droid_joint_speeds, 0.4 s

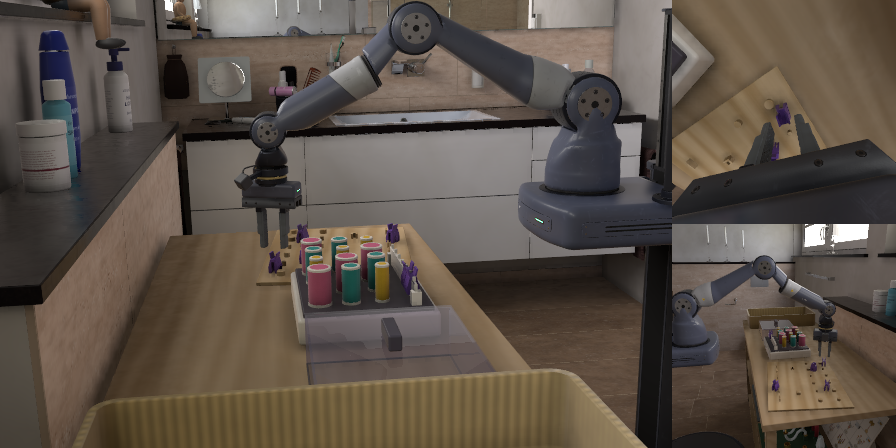R joints 5 71 47 0 62 -72, 675 -49 851, 0 0 -100, 92 -39 0, 32. Torso joints 555. Base. Camera 703 1532 1256, -9 -97 -23, -99 10 -3

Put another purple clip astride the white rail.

[-0.01, 0.04, 0.00, 0.00, -0.04, 0.03, 0.71, 0.000, 0.000, 0.000, 0.000]
